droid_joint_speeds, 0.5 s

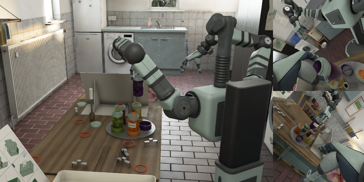R joints 154 40 81 118 57 -36 -39, 353 -59 333, 0 0 -100, 63 78 -1, 81, tips 13 -10 103, 18 89 104, 3 90 105, -11 90 102. L joints 165 35 17 91 3 -81 -91, 430 227 314, 0 0 -100, 13 99 0, 52, tips 13 -7 105, 20 -72 105, 5 -72 105, -8 -35 47. Torso joints 636. Base. Camera -886 874 720, 85 -41 -31, -44 -90 0

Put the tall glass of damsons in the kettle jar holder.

[0.00, 0.00, 0.00, 0.00, 0.00, 0.00, 0.00, 0.00, 0.000, 0.000, 0.000, 0.000, 0.000, 0.000, 0.000, 0.000, 0.000, 0.000, 0.000, 0.000, -0.15, 0.06, -0.06, 0.58, 0.04, 0.66, -0.20, 0.54, 0.000, 0.000, 0.000, 0.000, 0.000, 0.000, 0.000, 0.000, 0.000, 0.000, 0.000, 0.000, 0.001, 0.000, 0.000, 0.000]
